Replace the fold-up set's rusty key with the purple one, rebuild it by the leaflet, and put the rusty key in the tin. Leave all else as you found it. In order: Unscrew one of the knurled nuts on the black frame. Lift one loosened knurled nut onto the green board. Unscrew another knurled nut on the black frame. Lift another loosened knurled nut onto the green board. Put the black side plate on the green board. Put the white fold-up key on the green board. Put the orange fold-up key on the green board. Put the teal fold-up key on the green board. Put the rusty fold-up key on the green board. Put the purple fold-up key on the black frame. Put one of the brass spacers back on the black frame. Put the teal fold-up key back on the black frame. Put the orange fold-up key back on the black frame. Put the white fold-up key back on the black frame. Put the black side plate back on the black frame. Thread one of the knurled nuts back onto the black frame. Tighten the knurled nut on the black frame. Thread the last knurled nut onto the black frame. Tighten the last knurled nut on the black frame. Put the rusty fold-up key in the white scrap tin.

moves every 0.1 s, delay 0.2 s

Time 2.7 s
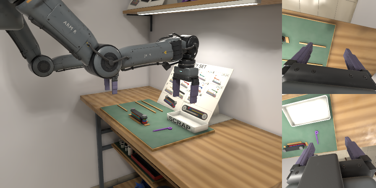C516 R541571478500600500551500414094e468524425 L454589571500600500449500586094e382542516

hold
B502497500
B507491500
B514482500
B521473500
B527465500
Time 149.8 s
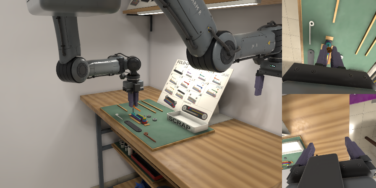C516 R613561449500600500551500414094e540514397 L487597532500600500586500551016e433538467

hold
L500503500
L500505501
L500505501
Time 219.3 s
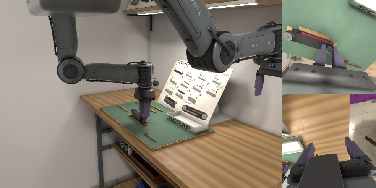C516 R613561449500600500551500414094e540514397 L501600508500600500549500413021e429539470

L500500500500554500500
L500500500500554500500
L500500500500554500500
L500500500500554500500
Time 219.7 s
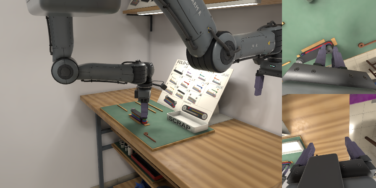C516 R613561449500600500551500414094e540514397 L501601508500600500458500409021e424539468

L500500500500554500500
L500500500500554500500
L500500500500554500500
L500500500500554500500
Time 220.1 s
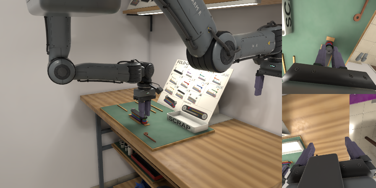C516 R613561449500600500551500414094e540514397 L501601508500600500405500470021e422538465

L500500500500554500500
L500500500500554500500
L500500500500554500500
L500500500500554500500
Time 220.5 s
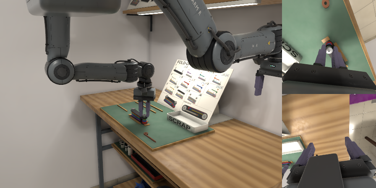C516 R613561449500600500551500414094e540514397 L501601508500600500409500542021e422538464

L500500499500554500500
L500500500500554500500
L500500500500554500500
L500500500500554501500
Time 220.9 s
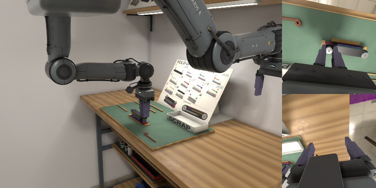C516 R613561449500600500551500414094e540514397 L501601508501600500480500598021e424538464

L500500500500554501500e512500507
L500500500500554500500
L500500500500554500500
L500500500500554500500
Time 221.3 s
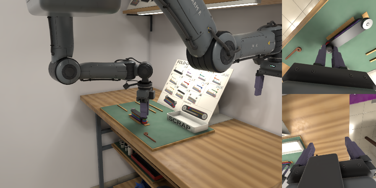C516 R613561449500600500551500414094e540514397 L501601508500600500559501581021e428538466

L500500500500554500500
L500500500500555500500e503500505
L500500500500554500500e498500501
L500500500500554499500e499501501
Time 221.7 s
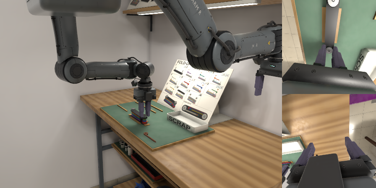C516 R613561449500600500551500414094e540514397 L501601508499600500598501520021e432538469

L500500500500555500500e500501500
L500500500500554500500e499500499
L500500500500554500500e499499501
L500500500500551500514e500500501
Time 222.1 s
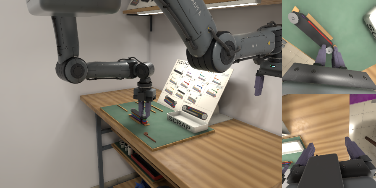C516 R613561449500600500551500414094e540514397 L501601508500600500581500441021e431539469

L500500500500531500500
L500500500500510500500
hold
L500500500500500500500
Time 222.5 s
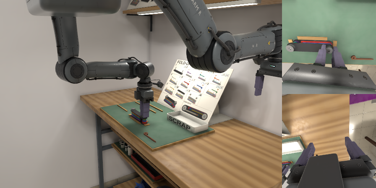C516 R613561449500600500551500414094e540514397 L501601508500600500534500406021e432539470

hold
hold
hold
L500500500500477500500
L500500500500454500500
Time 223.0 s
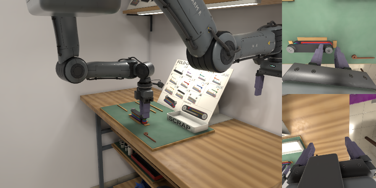C516 R613561449500600500551500414094e540514397 L502601508500600500534500406035e432539470

L500500499500446500500
L500500499500446500500
L500500500500446500500
L500500500501446500500
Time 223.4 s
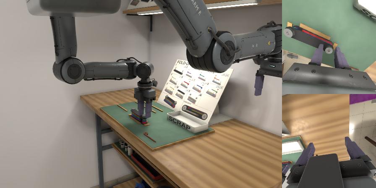C516 R613561449500600500551500414094e540514397 L502601508499600500585500447035e428539466

L500500500501446500500
L500500500500446500500
L500500500500446500500
L500500500501446500500
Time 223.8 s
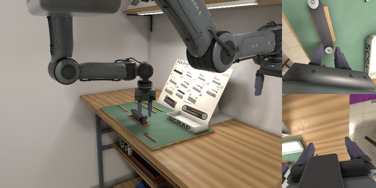C516 R613561449500600500551500414094e540514397 L501601508499600500596501527035e425538464

L500500500501446500500
L500500500500446500500
L500500500500446500500
L500500500500447500500
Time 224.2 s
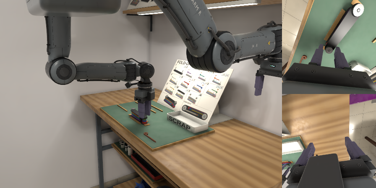C516 R613561449500600500551500414094e540514397 L502601508500600500544500590035e423538464

L500500500500447500500
L500500500500446500500
L500500500500446500500
L500500500500446500500
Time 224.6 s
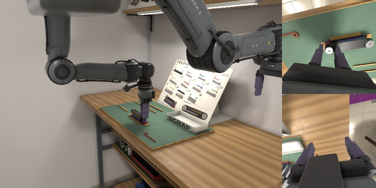C516 R613561449500600500551500414094e540514397 L502601508500600499454501589035e423538465

L500500500500446501500
L500500501500446501500
L501499501501446500500e510500507
L500500500501446500500
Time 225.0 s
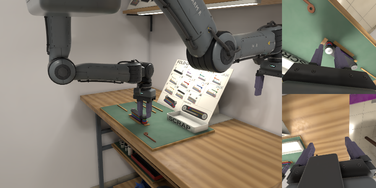C516 R613561449500600500551500414094e540514397 L501601508500600500403500525035e424538466

L500500500500446500500
L500500500500446500500
L500500500500446500500
L500500500500446500500e505500505
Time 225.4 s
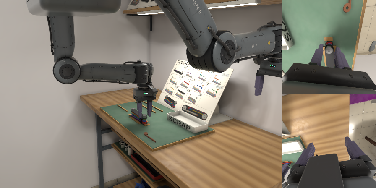C516 R613561449500600500551500414094e540514397 L501601508501600500411501454035e430538468

L500500500500446501500e499501504
L499500500500446501500e499501504
L500500500500446500500e501500501
L501500500500446500500e499501499
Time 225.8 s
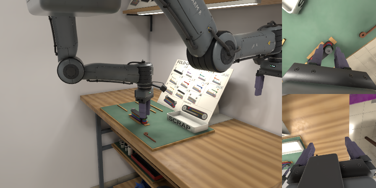C516 R613561449500600500551500414094e540514397 L501601508500600501474500403035e431538470

L500500500500446500500e499500500
L499500500500449500500e501501500
L500500499500468500500
L500500500500489500500
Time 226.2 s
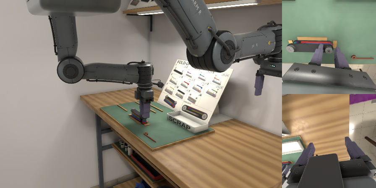C516 R613561449500600500551500414094e540514397 L501601508500600500554500416035e431538470

hold
L500500500500500500482
hold
hold
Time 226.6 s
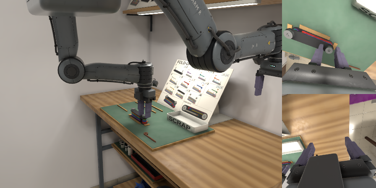C516 R613561449500600500551500414094e540514397 L501601508500600500569500427035e431538470

hold
hold
hold
hold
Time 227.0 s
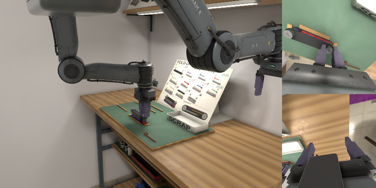C516 R613561449500600500551500414094e540514397 L501601508500600500569500427021e431538470

hold
L500500500500524500500
L500500500500547500500
L500500500500554500500
L500500500500554500500
L500500500500554499500
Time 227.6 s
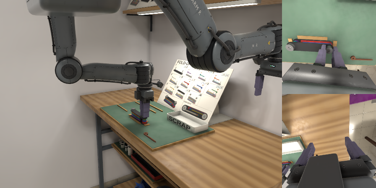C516 R613561449500600500551500414094e540514397 L501601508499600500519500402021e428538469

L500500500500555499500
L500500500500554500500
L500500500500554500500
L500500500500554500500
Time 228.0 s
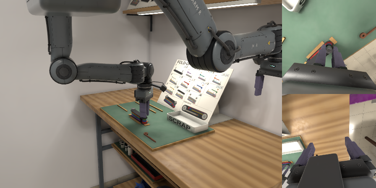C516 R613561449500600500551500414094e540514397 L501601508500600500432501427021e424538466

L500500500500554500500
L500500500500554500500
L500500500500554500500
L500500500500554500500
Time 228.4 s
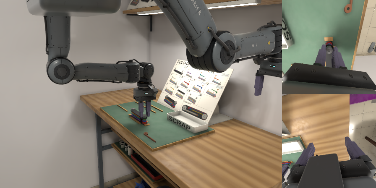C516 R613561449500600500551500414094e540514397 L501601508501600500400501501021e422538465

L500500500500554500500
L500500500500554500500
L500500500500554500500
L500500500500554500500
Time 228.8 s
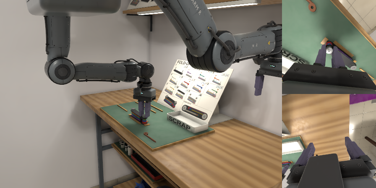C516 R613561449500600500551500414094e540514397 L501601508501600499427501568021e423538464

L500500500501554500500
L500500500501554500500
L500500500500554500500
L500500500500554501500e512501506
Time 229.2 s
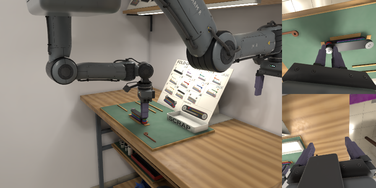C516 R613561449500600500551500414094e540514397 L501601508500600500501500600021e424538465

L500500499500554500500
L500500499500554500500
L500500499500554500500
L500500500500554500500
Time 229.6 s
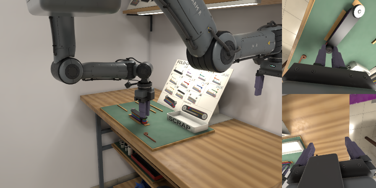C516 R613561449500600500551500414094e540514397 L501601508500600500575500566021e429539467

L500500500500554500500e504500505
L500500500500554500500e501500502
L500500500500554500500e499500501
L500500500500554500500e499500500
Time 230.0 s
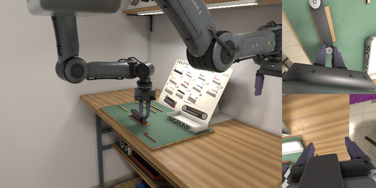C516 R613561449500600500551500414094e540514397 L501601508500600500598500479021e431538469

L500500500500554500500e498500500
L500500500500555500500e499500501
L500500500500551500514e500500501
L500500500500531500500
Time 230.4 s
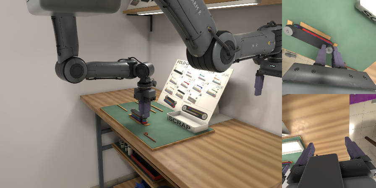C516 R613561449500600500551500414094e540514397 L501601508500600500558500419021e431538470

L500500500500511500500
hold
hold
hold
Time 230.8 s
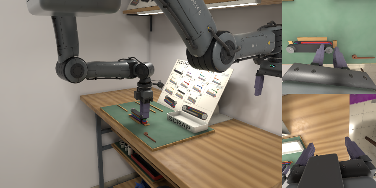C516 R613561449500600500551500414094e540514397 L501601508500600500533500406035e431538470

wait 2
L500500500500476500500
L500500500500453500500
L500500499500446500500
L500500500500446500500
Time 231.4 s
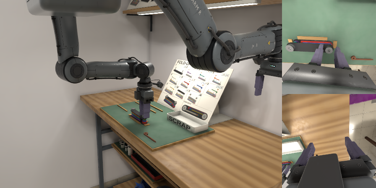C516 R613561449500600500551500414094e540514397 L501601508500600500564500423035e430538468

L500500500501446500500
L500500500501446500500
L500500500500446500500
L501500500500447500500
